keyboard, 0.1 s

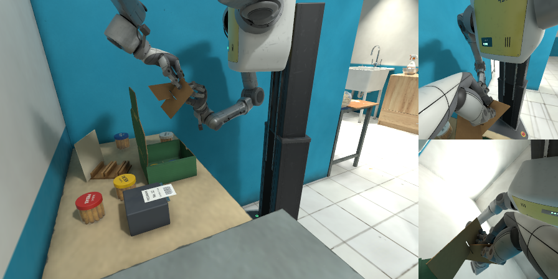R -104 155 845, -72 -39 -58, 68 -60 -43, 0, tips 17 40 134, 25 56 136, 6 55 134, -11 52 130. L -102 116 782, 46 86 -20, -51 7 -86, 0, tips 17 -40 134, 25 -54 136, 6 -55 133, -11 -54 131. Base. Camera 467, -1 38 92, 100 2 0

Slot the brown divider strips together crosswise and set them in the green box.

R> d1 s1 l1 thumb 0 -1 0
